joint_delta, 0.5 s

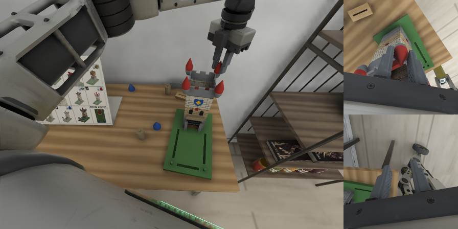R joints 52 86 -43 132 -86 99 100, 300 -330 240, 0 0 -100, -81 -58 0, 33. L joints 100 6 -92 61 99 -94 19, 525 10 281, 0 0 -100, -58 -81 0, 24. Torso joints 461. Base. Head 20 53. Camera 110 26 526, 57 21 -79, 34 -94 0

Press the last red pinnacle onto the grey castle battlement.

R499500500500499499500500 L496501499502498503501514 B500500500 E499500
